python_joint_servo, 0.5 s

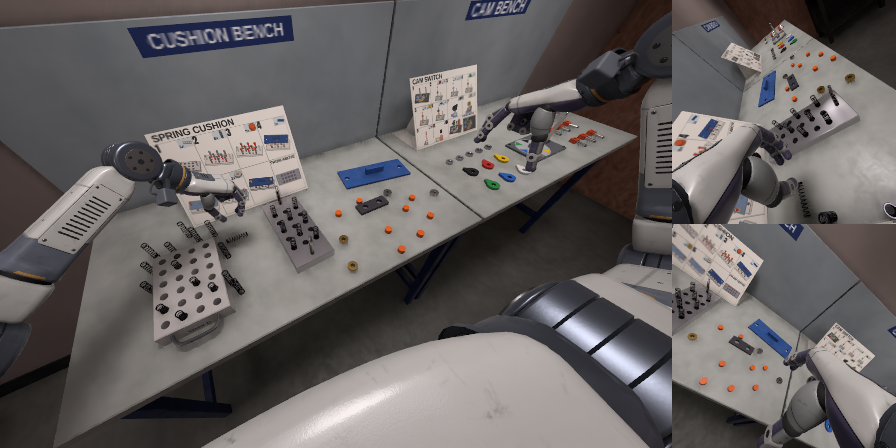R joints -13 70 64 116 83 -106 7, 352 -516 338, 0 0 -100, 100 0 0, 96, tips 15 -12 123, 23 106 124, 6 106 125, -10 41 66, -21 39 60. L joints 69 28 -62 82 87 -72 -29, 599 52 158, 0 0 -100, -25 97 0, 25, tips 15 -27 124, 24 -67 125, 6 -67 126, -10 -40 66, -21 -39 59. Torso joints 718. Base. Camera 119 -33 586, 59 -27 -76, -41 -91 0
right.servo_j([-0.234, 1.215, 1.121, 2.017, 1.453, -1.856, 0.126])
right.gripper.move(0.096)
right.move_thumb(0.015, -0.012, 0.123)
right.move_index(0.023, 0.106, 0.124)
right.move_middle(0.006, 0.106, 0.125)
right.move_ring(-0.010, 0.041, 0.066)
right.move_little(-0.021, 0.039, 0.060)
left.servo_j([1.210, 0.493, -1.076, 1.433, 1.512, -1.260, -0.514])
left.gripper.move(0.025)
left.move_thumb(0.015, -0.027, 0.124)
left.move_index(0.024, -0.067, 0.125)
left.move_middle(0.006, -0.067, 0.126)
left.move_ring(-0.010, -0.040, 0.066)
left.move_little(-0.021, -0.039, 0.059)
torso.move(0.718)
base.move(0.000, 0.000, 0.000)

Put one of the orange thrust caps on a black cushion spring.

right.servo_j([-0.234, 1.212, 1.122, 2.016, 1.452, -1.855, 0.124])
right.move_ring(-0.010, 0.041, 0.067)
left.servo_j([1.211, 0.491, -1.077, 1.432, 1.512, -1.261, -0.514])
left.gripper.move(0.026)
base.move(0.001, -0.018, 0.273)
